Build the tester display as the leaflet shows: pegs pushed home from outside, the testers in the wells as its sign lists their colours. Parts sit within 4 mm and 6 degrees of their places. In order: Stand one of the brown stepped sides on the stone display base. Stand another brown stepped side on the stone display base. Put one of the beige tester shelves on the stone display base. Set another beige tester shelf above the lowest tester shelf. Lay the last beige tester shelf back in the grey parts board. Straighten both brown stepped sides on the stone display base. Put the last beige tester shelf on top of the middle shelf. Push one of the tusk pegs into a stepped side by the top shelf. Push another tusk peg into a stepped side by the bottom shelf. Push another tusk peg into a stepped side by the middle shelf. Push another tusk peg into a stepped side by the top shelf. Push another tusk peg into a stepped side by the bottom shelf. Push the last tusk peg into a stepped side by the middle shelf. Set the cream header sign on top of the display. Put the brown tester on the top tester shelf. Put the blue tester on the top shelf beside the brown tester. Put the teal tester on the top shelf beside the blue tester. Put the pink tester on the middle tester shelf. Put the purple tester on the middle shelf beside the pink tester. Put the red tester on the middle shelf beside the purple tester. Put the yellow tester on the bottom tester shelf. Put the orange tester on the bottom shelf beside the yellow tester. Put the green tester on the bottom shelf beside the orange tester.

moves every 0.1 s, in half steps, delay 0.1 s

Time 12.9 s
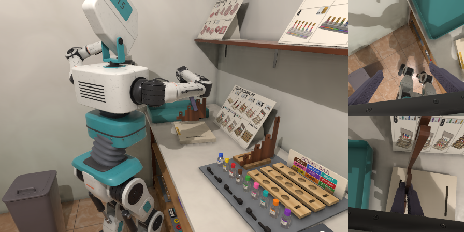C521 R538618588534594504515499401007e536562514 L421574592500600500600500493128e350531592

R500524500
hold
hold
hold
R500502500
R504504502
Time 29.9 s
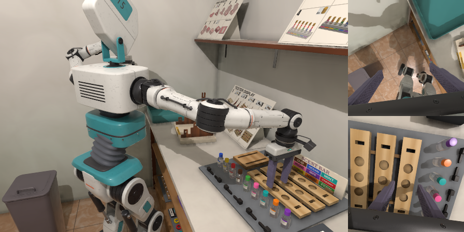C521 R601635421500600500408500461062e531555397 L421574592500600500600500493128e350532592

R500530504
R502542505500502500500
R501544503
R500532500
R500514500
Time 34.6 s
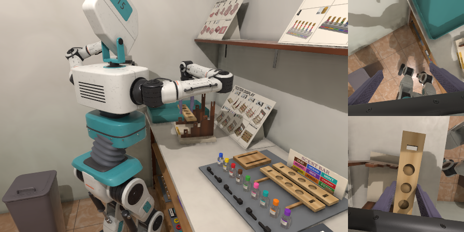C521 R519610550500600499402500483052e556549484 L421574592500600500600500493128e350531592

R471574557503504499500
R484572546
R501556528
R512534511502500501500
R511516501
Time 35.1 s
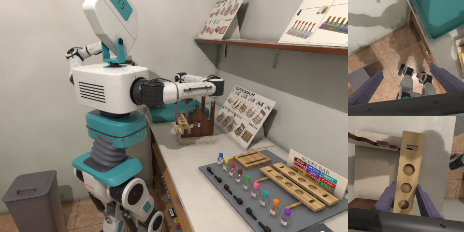C521 R514628562500600499401500485052e550558497 L421574592500600500600500493128e350531592

hold
hold
hold
R504502502
R505504503
R504506502
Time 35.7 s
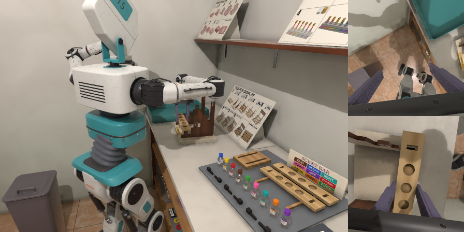C521 R515629562500600500401500485052e550559496 L421574592500600500600500493128e350531592

R502508501
R502510501500502500500
R501510503
R499510502
R500510500
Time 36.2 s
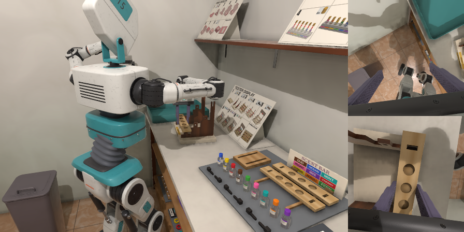C521 R516631563500600500401500486052e550560497 L421574592500600500600500493128e350531592

R500512500
R500512500
R500510500
R500510500
R500510500
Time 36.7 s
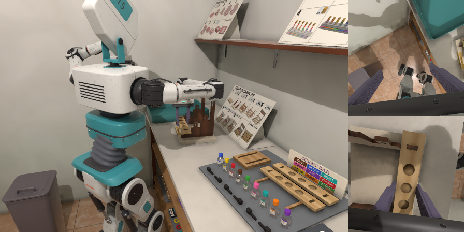C521 R516634563500600500401500486052e550561497 L421574592500600500600500493128e350531592

R500510500
R500510500
R500512500
R498512499
R498510499
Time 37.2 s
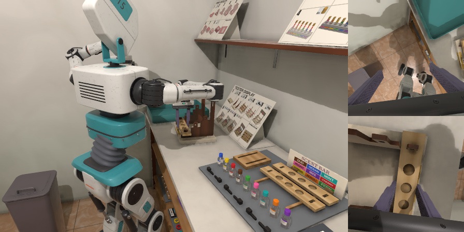C521 R516638563500600500401500486052e550563497 L421574592500600500600500493128e350531592

R500510500
R500512500
R500500500500500500500
hold
hold
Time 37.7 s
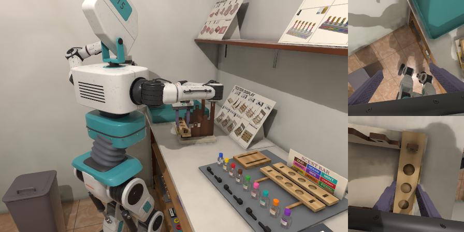C521 R516639563500600500401500486052e550563497 L421574591500600500600500493128e350531592

hold
hold
hold
R500500500500500500514
R500500500500500500509
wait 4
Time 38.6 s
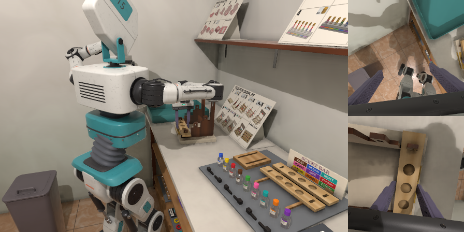C521 R516639563500600500401500486061e550563497 L421574592500600500600500493128e350531592

hold
R500482500
R501460498
R503438481500498500500
R505424457
R508420439500496500500
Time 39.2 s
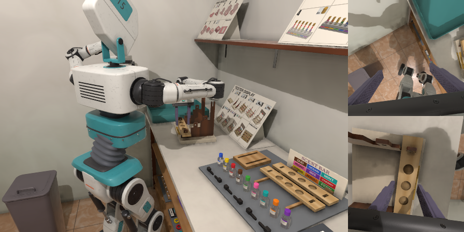C521 R516631561500600500401500485061e551560495 L421574592500600500600500493128e350531592

R511424426
R514430419497496501500
R521436416497496501500
R534450412497496501500
R546468407497494501500
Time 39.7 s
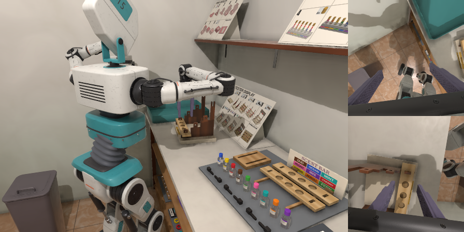C521 R520610541501600501402501482061e558551477 L421574592500600500600500493128e350531592

R556488410497494501500
R565504415497496501500
R571516416497496501500
R572522418498496499500
R571524420498496499500
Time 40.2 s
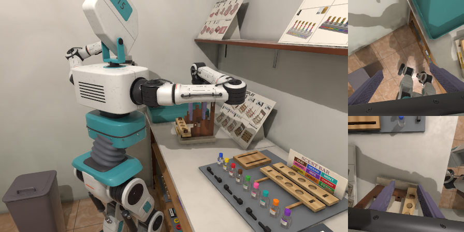C521 R536608517500600500403500477061e560552447 L421574592500600500600500493128e350531592

R573524421500496500500
R573524421500496500500
R573524421498496499500
R573524421498496499500
R571524420498496499500
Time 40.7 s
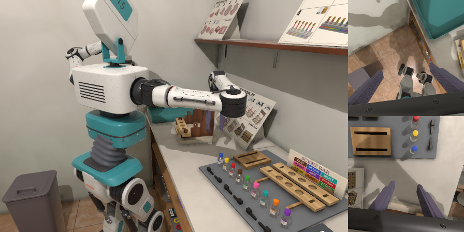C521 R556615496500600500404500473061e552554421 L421574592500600500600500493128e350531592

R571524420499496497500
R573524421499496497500e468502455
R573524421500496500500e473504462
R572522423500496500500e475500470
R573522421499496497500e480498478
